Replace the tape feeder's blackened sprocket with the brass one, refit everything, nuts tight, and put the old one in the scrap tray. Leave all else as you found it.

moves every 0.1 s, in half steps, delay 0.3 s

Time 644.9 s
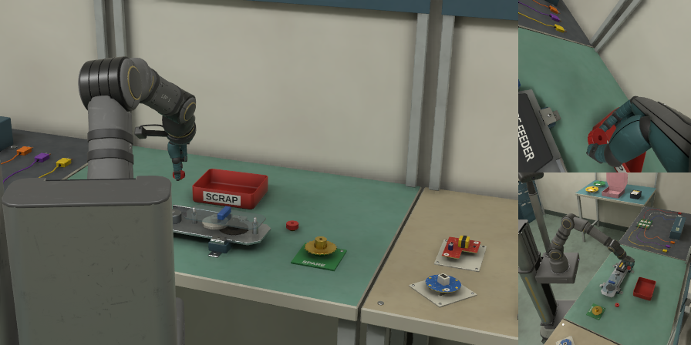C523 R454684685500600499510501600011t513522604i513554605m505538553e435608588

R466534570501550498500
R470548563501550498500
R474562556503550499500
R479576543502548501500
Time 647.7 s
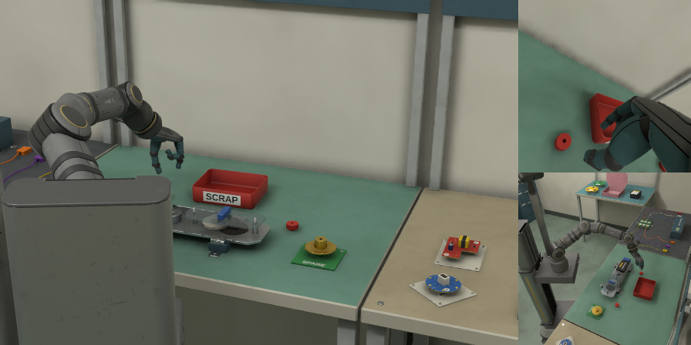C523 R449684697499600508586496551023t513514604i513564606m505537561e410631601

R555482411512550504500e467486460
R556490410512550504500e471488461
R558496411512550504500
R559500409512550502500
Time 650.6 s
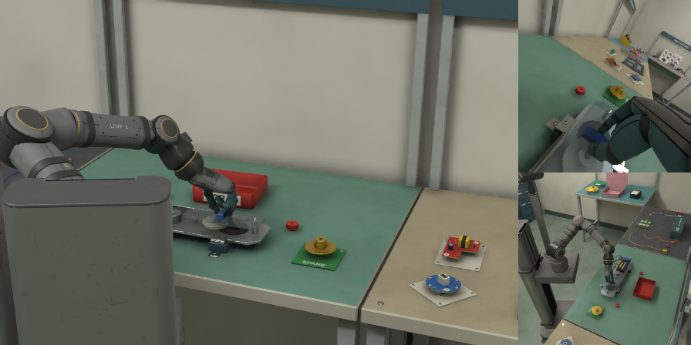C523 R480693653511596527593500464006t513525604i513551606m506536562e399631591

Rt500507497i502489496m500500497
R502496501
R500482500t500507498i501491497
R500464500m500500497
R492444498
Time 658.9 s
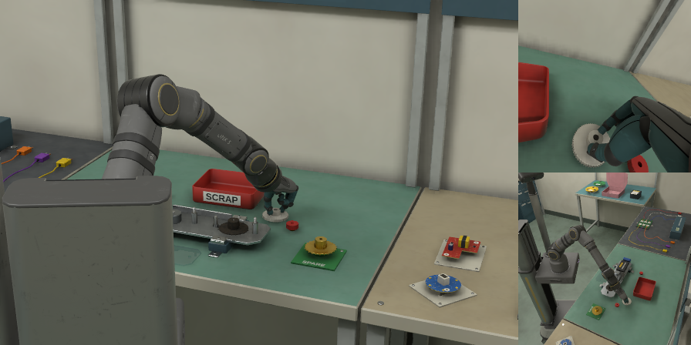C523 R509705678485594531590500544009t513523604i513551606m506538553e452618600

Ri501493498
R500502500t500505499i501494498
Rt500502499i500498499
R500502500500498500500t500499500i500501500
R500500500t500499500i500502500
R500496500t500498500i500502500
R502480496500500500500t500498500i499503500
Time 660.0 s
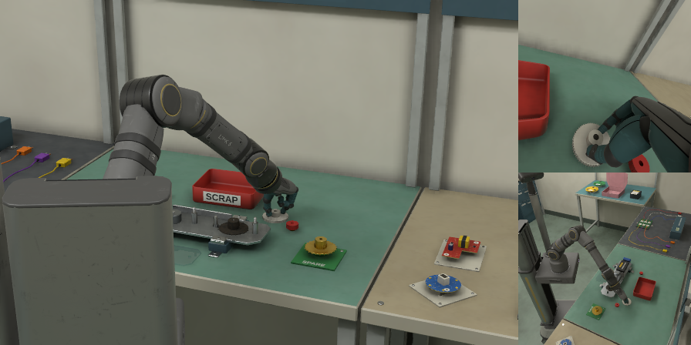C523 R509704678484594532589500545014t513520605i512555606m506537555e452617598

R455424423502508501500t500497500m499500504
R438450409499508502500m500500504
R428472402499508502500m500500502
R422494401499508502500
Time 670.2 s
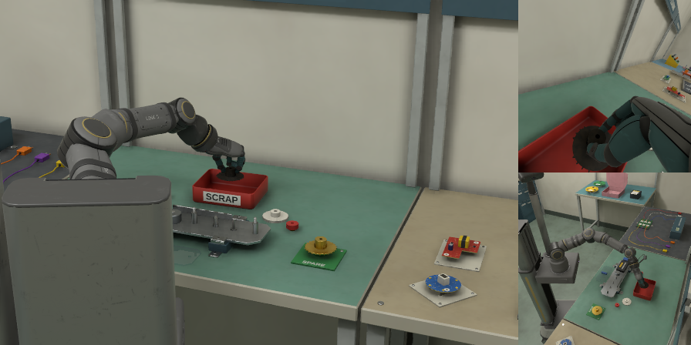C523 R483692705502588547600500496010t514522604i513552605m506538552e421643612

hold
R500516500501500498500
R497532501504500497500
R496550500505502496500
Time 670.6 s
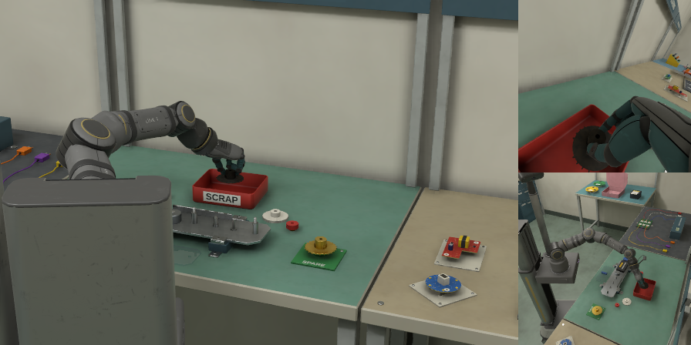C523 R483693705502588547600500496010t514522604i513552605m506538552e421643612

R497554501
R498550499504502497500
R500540500
hold
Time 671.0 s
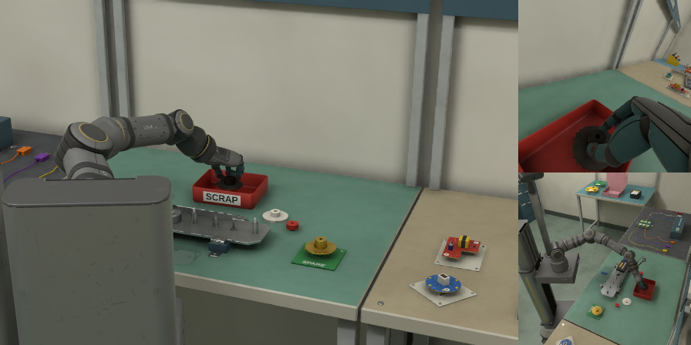C523 R482699705504587549600498495010t514522604i513552605m506538552e419646612

R501512498
hold
hold
hold
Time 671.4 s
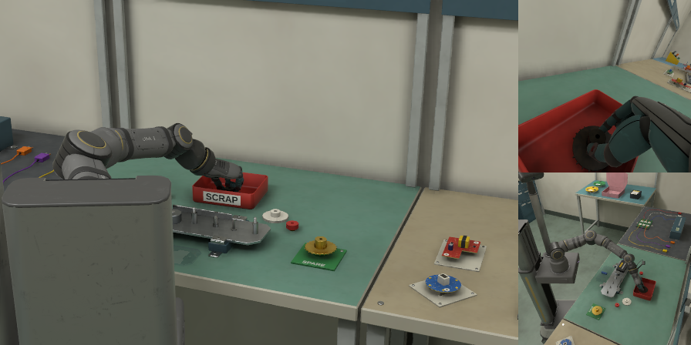C523 R482704705505587550600498494010t514522604i513552605m506538552e418649613

Rt500512497
Rt499509498i501491498
Rt500503499i501497499
R502500501500498500500t500499500i500501500
Rt500499500
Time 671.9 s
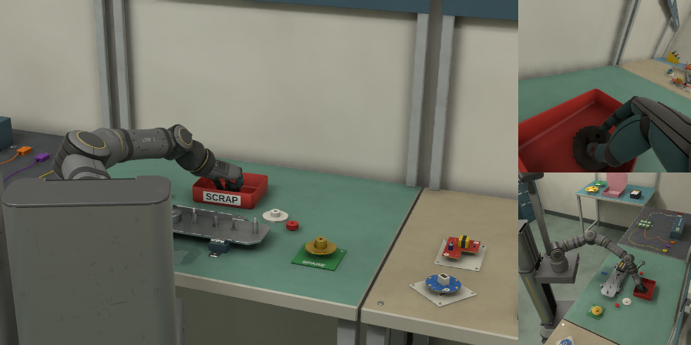C523 R482704705505587550600498494010t514522604i513552605m506538552e418649613

R500494500t500498500i500502500
R501476494t500498500i500502500
R500452487497500501500t500495500i500507500m500500502
R509426466496498500500t500490500i500512500m500499505
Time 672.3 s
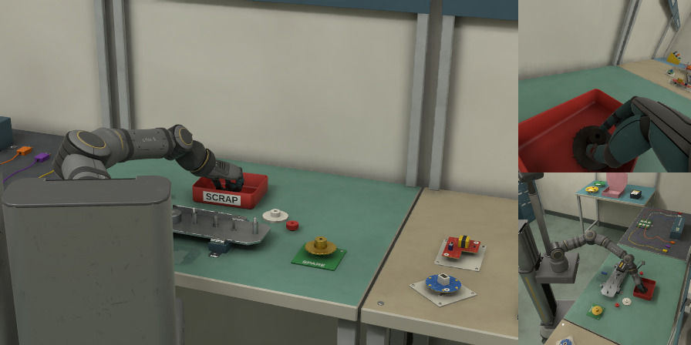C523 R482704705504587550600498495013t514520604i513554606m506538552e418649613

R521414448496496500500t499490500i500512500
R540422422494494499500t499494500m500500505
R557440403493494501500m500500505
R569462390490492501500
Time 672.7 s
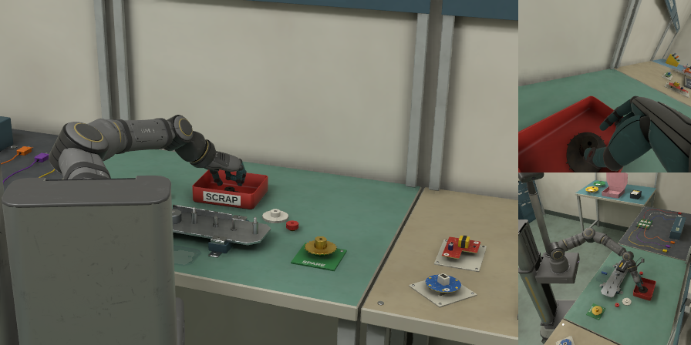C523 R483695701504587548600498496027t514512604i513565606m506537556e417641610

R576476384490492501500m500499503
R578486381490490501500
R580490382490490501500m500500501
R582494383490490501500
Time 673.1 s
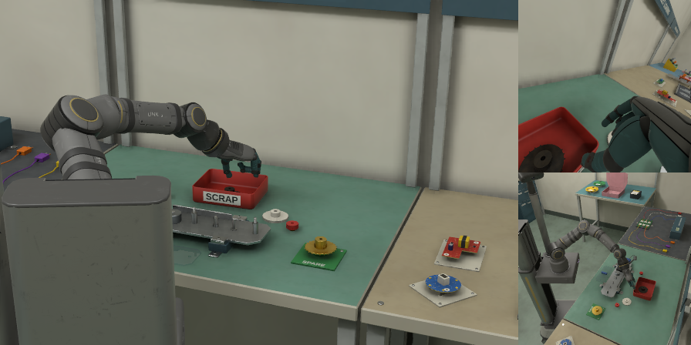C523 R493687685502589545600498500030t513510604i513569606m506537561e418627602

R582498383488490501500
R582500383489490499500
R582502383491490500500
R582504383491490500500
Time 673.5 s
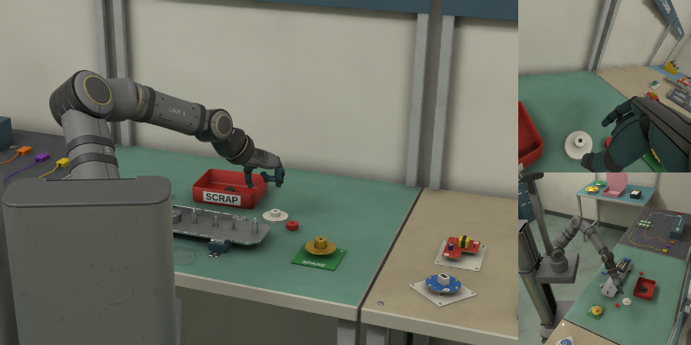C523 R505685666499591541600499506030t513510604i513569606m506537562e427614594

R584508384490492501500
R583514386490492501500
R579520393493492501500
R564526416496494500500
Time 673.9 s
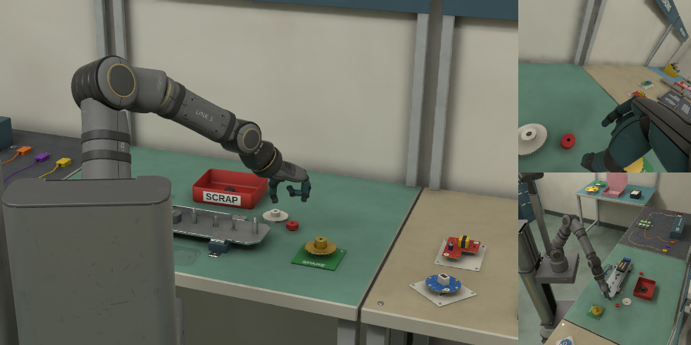C523 R518686648497593536599499512030t513510604i513569606m506537562e439605584

R546532445496496498500
R527526471
R514516487
hold
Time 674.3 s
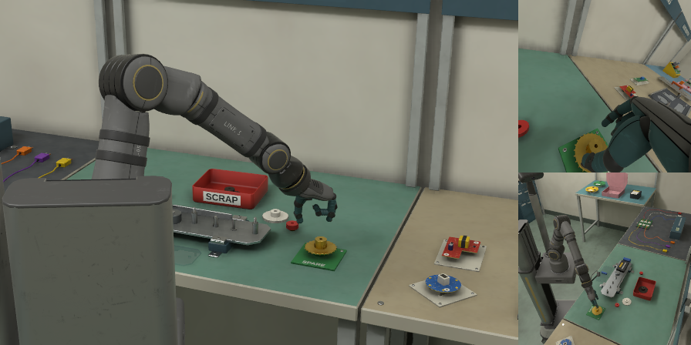C523 R528690633495594533599500515030t513510604i513569606m506537562e451602576

hold
hold
hold
R500512504t500503500i500497500
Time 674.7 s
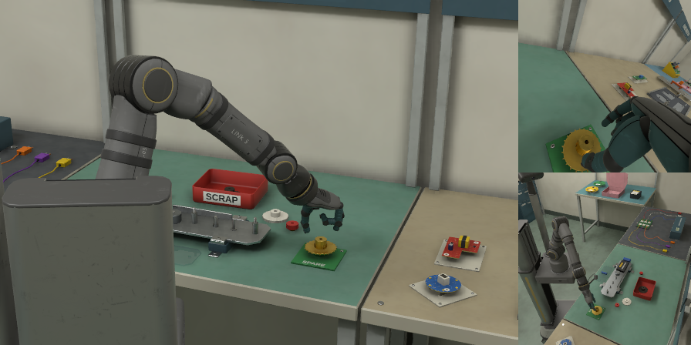C523 R530692631495595532599500516030t513510604i513569606m506537562e453603576

R501524507t500505500i500495500
R501534510499500502500t500505500
R501536512t500504500i500495500
R499532511t500504500i500495500
R497526510t500504500i500494500
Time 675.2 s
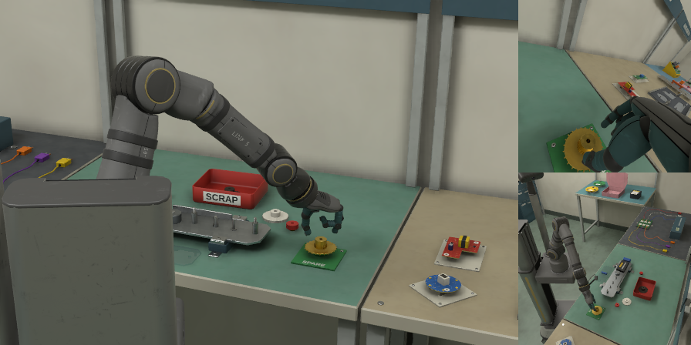C523 R530695632495595532599500516025t513513604i513565606m506537562e455603577

R499518506t500504500i500494500
Rt500504500i500494500
Rt499504500i500494500
Rt499504500i500494500
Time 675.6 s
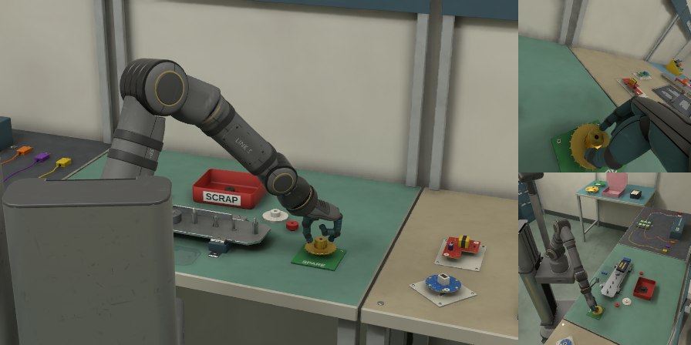C523 R530700633495595532599500516017t513518604i513558606m506537562e457605579

Rt500504500i500499500
Rt500502500
Rt500504499i501492498
Rt501508498i502487496m500500497
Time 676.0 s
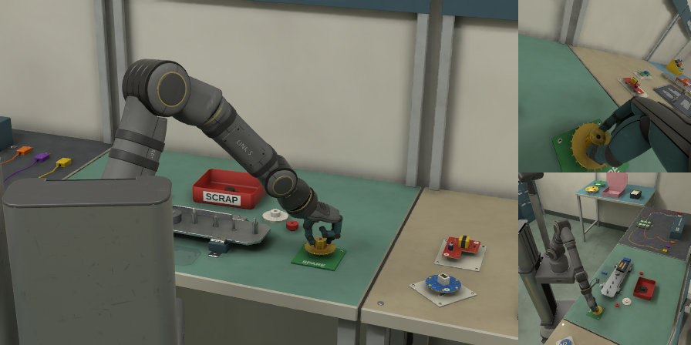C523 R530700634495595532599500516011t513522605i513554606m506537562e458605579

R499496502t501512497i502484495
R499482502
R499464502m500500497
R499446502500498500500
R495432502500496500500i502487496m500500497
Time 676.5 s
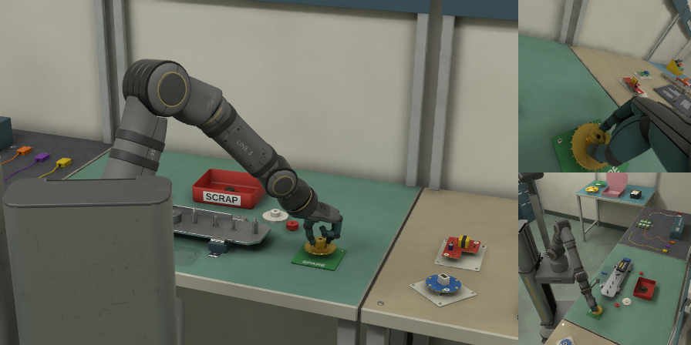C523 R530700634495595532599500516009t513523604i513552606m506537560e457605579

R479418509500494500500
R454414518500490500500m500500497
R422432530500488500500
R399458539500488500500e437486466
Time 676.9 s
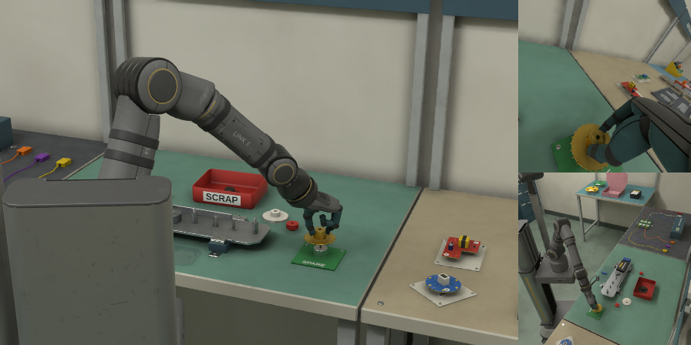C523 R529692634494595531599500517010t513522605i513552606m506537557e452603577

R382482545500486500500m500501498e436492475
R375492550502486501500
R372498551502486501500
R372502551500486500500
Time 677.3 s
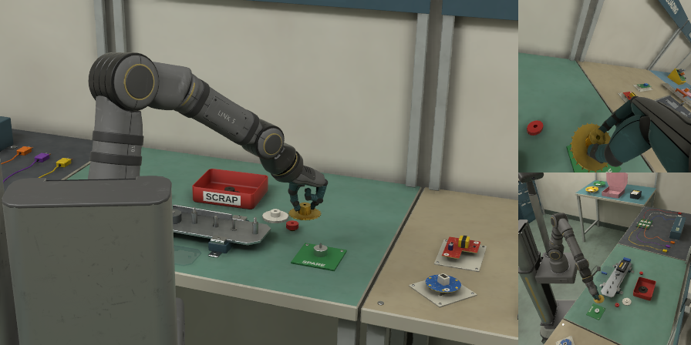C523 R518682638493595531597500523010t513522605i513552606m506537554e442600571

R378516548500486500500
R390534543500486500500
R425548530
R459554517499492502500
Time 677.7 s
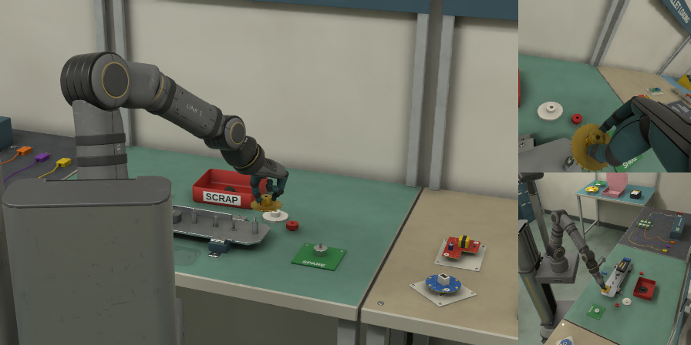C523 R498682646490595531595500530010t513522605i513552606m506538553e431601570

R485542506
hold
R497510501
hold
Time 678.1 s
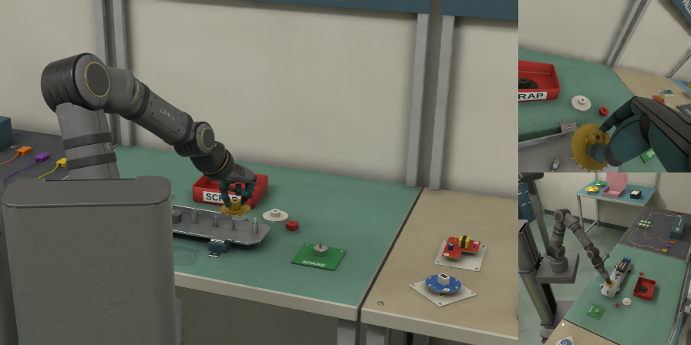C523 R486689651489595530594500535010t513522605i513552606m506538553e428602574

hold
hold
hold
hold
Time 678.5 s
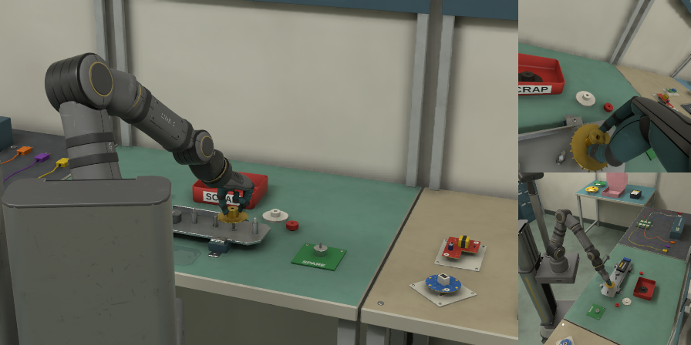C523 R486691651488595530593501536010t513522605i513552606m506538553e428603574

R504498502
hold
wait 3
R501500503
R501504503
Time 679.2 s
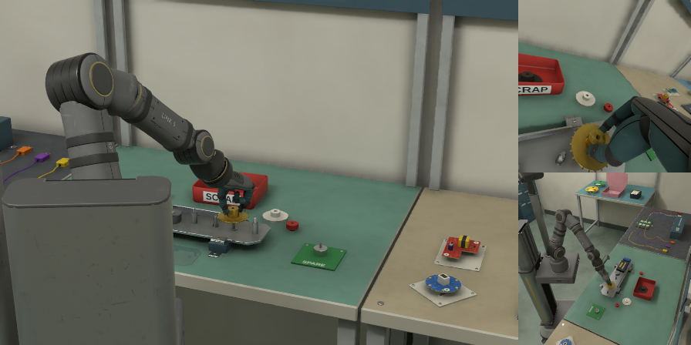C523 R486691651488595530593501536010t513522605i513552606m506538553e429602575

R503508504
R501512503
R502514501
R500516500
R502516501
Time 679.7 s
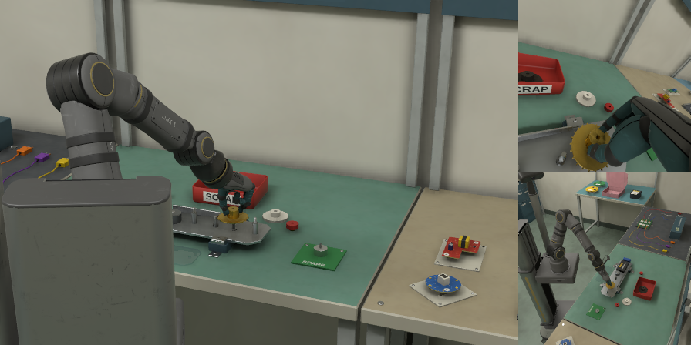C523 R486692651488595530593501536010t513522605i513552606m506538553e429603576

R502516501
R502514501
R500514500
R500514500
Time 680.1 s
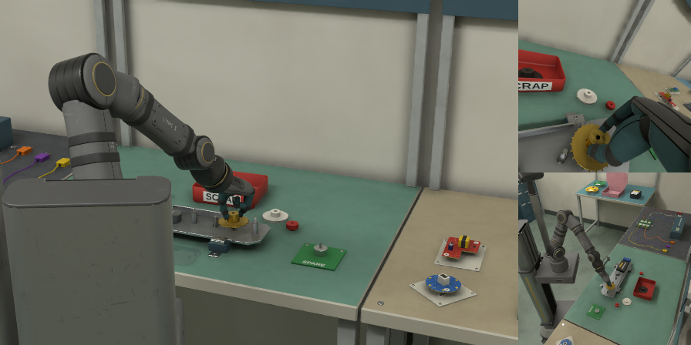C523 R486695651488595530593501536010t512522605i513552606m506538553e429603577

R500514500
R500512500
hold
hold
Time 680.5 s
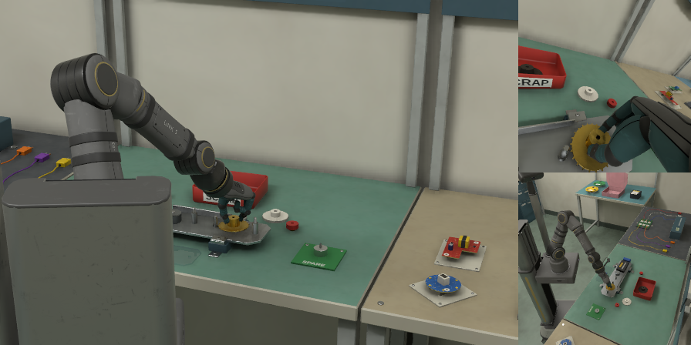C523 R486697651488595530593501536010t512522605i513552606m506538553e430604579

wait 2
R502500501500498500500t501507498i501493498
Rt500501500i500499500
R502498501t500499500i500501500
R502494501t500499500i500502500
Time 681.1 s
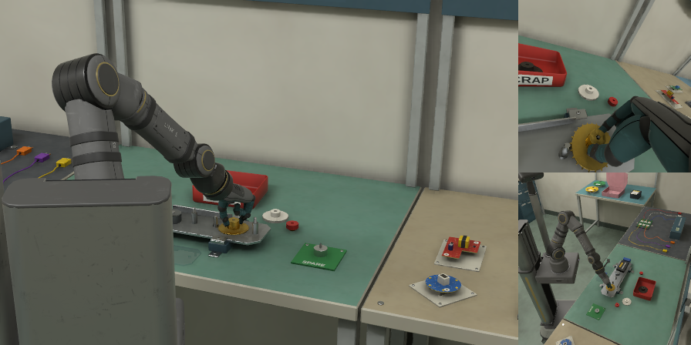C523 R486698651488595530593500536010t513522605i513552606m506538553e430604579

R501476498t500498500i500502500
R506456497t500498500i500502500
R519434506502500501500t500493500i500509500m500500502
R540424519t500489500i500514500m500499505
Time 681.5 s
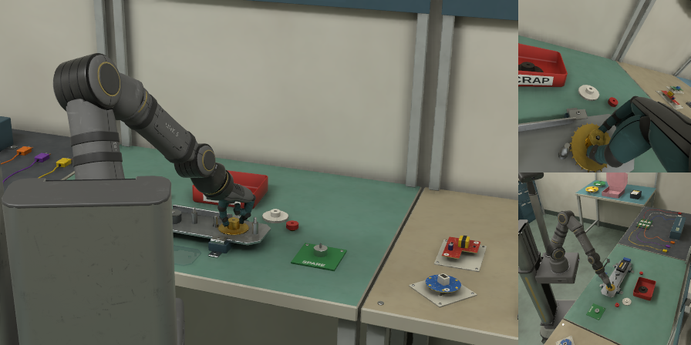C523 R486698651488595530593500537013t512520605i513554606m506538553e430604578

R561436542502498501500t500492500m500500505
R578456563i500506499m499500505
R587482579503496499500t501500500m499500504
R588504589m500499504
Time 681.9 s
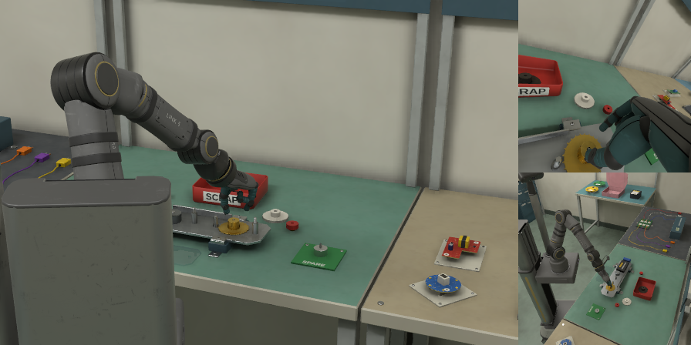C523 R490688653487594531593501537026t512512605i513565606m506537556e433602575

R579532589504496502500
R562558586504496502500
R540572569
R519570549
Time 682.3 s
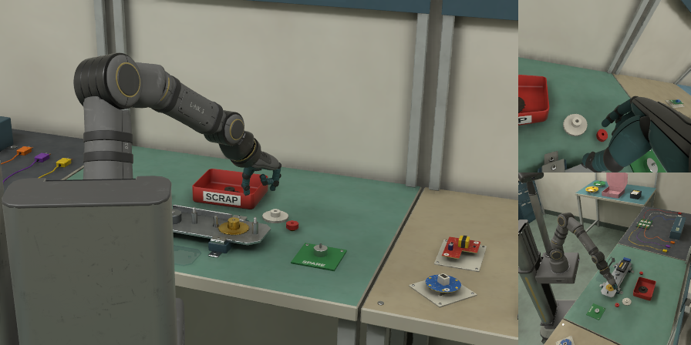C523 R503685664487594531592500538029t513511605i513568605m505537562e442606586

R507552529
hold
R499512506
hold
